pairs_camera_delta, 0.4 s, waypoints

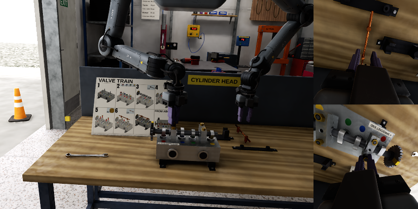R 69 67 993, -4 96 28, -84 11 -52, 12. L 441 74 1197, -4 96 28, -100 -4 0, 32. Base. Camera 495, 4 -96 -28

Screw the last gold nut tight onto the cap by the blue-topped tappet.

R: position x=+0 y=+0 z=-1 rotation rx=-0.3 ry=+5.2 rz=+1.5 grip=-12 | L: position x=-1 y=+0 z=+0 | base forward=+0 left=+0 turn_left=+0.0
